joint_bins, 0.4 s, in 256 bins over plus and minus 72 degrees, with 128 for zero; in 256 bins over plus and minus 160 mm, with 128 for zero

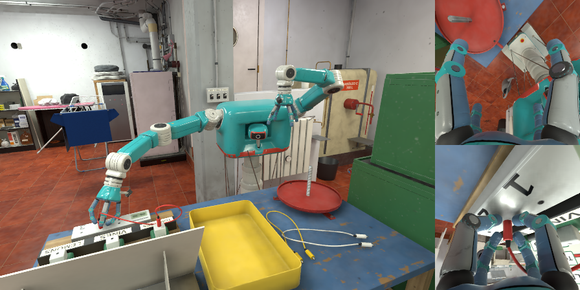R joints 53 77 -54 37 86 -54 -28, 511 -797 75, 38 -34 -86, 93 9 37, 26, tips 0 -19 122, 18 0 122, 0 20 122, -21 0 122. L joints 122 33 -71 90 -58 97 -3, 355 -4 339, 0 0 -100, 0 -100 0, 126, tips 0 73 123, 73 0 123, 0 -73 123, -73 0 123. Torso joints 369. Base. Camera 1311 -588 569, -92 25 -30, 28 96 -3

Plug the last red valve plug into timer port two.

128 130 128 130 128 127 129 81 128 127 128 128 128 128 128 130 128 129 128 129 128 128 128 128 128 128 128 255 128 128 128 128 128 128 128 128 128 128 128 128 128 128 128 128
